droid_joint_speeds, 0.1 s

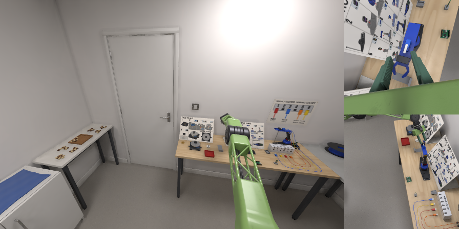R joints 6 75 33 142 -55 73, 1258 -241 233, 30 -54 -79, -87 -49 0, 44. Torso joints 816. Base. Camera 31 211 970, 89 16 -42, 18 -98 0

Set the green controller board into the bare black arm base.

[-0.12, -0.30, 0.58, -0.03, 0.10, -0.03, 0.23, -0.001, 0.000, 0.000, 0.00]
